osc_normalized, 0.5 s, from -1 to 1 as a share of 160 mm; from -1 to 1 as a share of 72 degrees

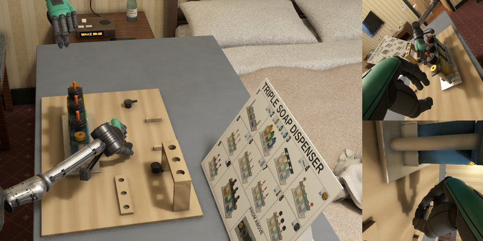R 616 -55 35, 61 34 -71, -48 88 1, 8, tips 15 30 124, 15 61 126, 6 45 65, -10 42 58, -22 41 53. L 472 281 202, 13 -27 -96, -16 94 -28, 20, tips 15 -29 125, 24 -64 125, 6 -64 126, -10 -40 66, -21 -39 59. Base. Camera 483 -1174 902, 20 80 -56, 98 -22 4

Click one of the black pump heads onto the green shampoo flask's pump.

[0.001, 0.001, -0.031, 0.009, -0.014, 0.020, 1.00, 0.000, 0.000, 0.000, 0.000, 0.000, 0.000, 0.000, 0.000, 0.000, 0.000, 0.000, 0.000, 0.000, 0.000, 0.000, 0.000, 0.000, 0.000, 0.000, 0.000, 0.000, 0.58, 0.000, 0.000, 0.000, 0.000, 0.000, 0.000, 0.000, 0.000, 0.000, 0.000, 0.000, 0.000, 0.000, 0.000, 0.000, 0.000, 0.000, 0.000]
